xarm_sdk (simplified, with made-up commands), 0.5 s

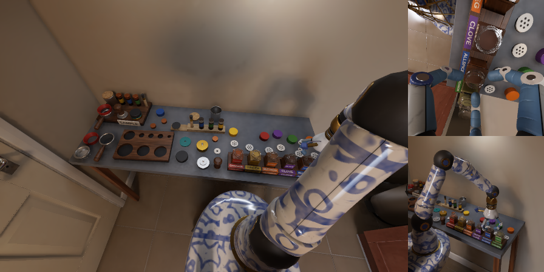R 375 -238 918, -3 1 -100, 97 -25 -3, 48, tips 0 -32 133, 27 16 133, -28 15 133. Base. Camera 13 159 1519, 58 7 -81, 11 -99 0
arm.set_servo_cartesian([375.5, -238.0, 917.5, -178.1, 0.1, 75.8])
arm.set_gripper_position(286)
arm.move_thumb(0.0, -32.3, 132.9)
arm.move_index(27.3, 16.0, 132.5)
arm.move_middle(-28.0, 15.3, 132.7)
base.move(0.0, 0.0, 0.0)

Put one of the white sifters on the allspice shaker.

arm.set_servo_cartesian([408.1, -243.4, 951.8, -179.1, 0.2, 56.2])
arm.set_gripper_position(221)
arm.move_thumb(0.0, -27.4, 130.9)
arm.move_index(21.5, 11.7, 130.1)
arm.move_middle(-21.4, 11.9, 130.3)
base.move(0.3, 0.0, 0.0)
